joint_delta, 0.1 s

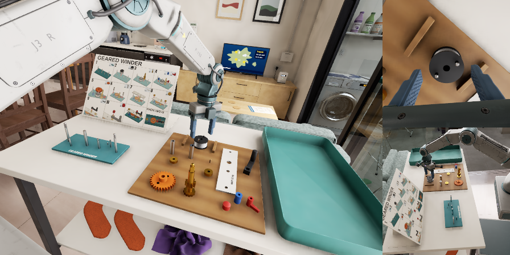R joints 8 55 -7 67 6 58 -69, 694 -134 66, 0 0 -100, 81 -59 0, 70. Torso joints 525. Camera 100 -329 406, 82 33 -46, 42 -90 10

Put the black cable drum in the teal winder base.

R502519503504500476500500
